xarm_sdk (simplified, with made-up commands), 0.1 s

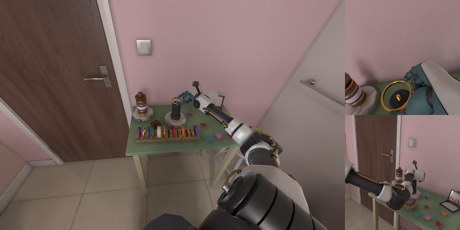R 566 -559 178, 61 52 -60, 65 -76 1, 42, tips 15 8 125, 15 86 125, 6 45 63, -10 42 56, -22 41 51. Head -41 38. Camera 89 -63 650, 55 -52 -66, -66 -75 4
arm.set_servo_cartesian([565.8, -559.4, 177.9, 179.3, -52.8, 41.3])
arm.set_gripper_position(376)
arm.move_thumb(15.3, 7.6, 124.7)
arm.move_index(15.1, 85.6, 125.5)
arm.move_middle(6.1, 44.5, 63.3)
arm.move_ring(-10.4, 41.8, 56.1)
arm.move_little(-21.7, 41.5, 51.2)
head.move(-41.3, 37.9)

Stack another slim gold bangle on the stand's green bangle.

arm.set_servo_cartesian([566.5, -560.2, 159.4, 178.3, -54.8, 42.1])
arm.set_gripper_position(240)
arm.move_thumb(15.8, 17.4, 124.5)
arm.move_index(15.7, 77.2, 125.3)
arm.move_middle(6.1, 44.1, 63.3)
arm.move_ring(-10.6, 42.1, 55.7)
arm.move_little(-21.2, 41.2, 51.8)
